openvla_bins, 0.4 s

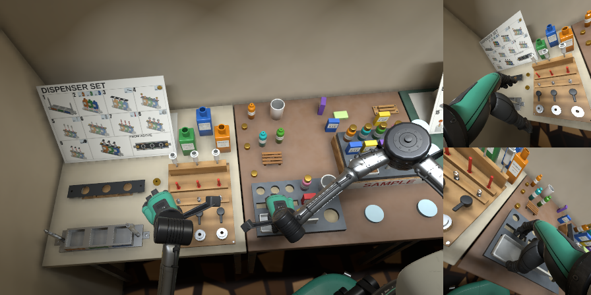R 159 218 1014, 8 57 82, -5 -82 58, 62, tips 15 8 125, 24 85 125, 6 85 125, -10 41 63, -21 39 58. L -127 176 849, 5 50 87, 53 72 -44, 96, tips 15 12 123, 21 -106 124, 4 -106 125, -13 -107 122, -28 -104 102. Base. Camera 1056, -6 -50 -87

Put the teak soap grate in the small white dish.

131 63 142 134 128 131 164 128 128 128 128 128 128 128 128 128 128 127 129 128 128 129 128 128 128 128 128 128 255 128 128 128 128 128 128 128 128 128 128 128 128 128 128 128 128 128 128
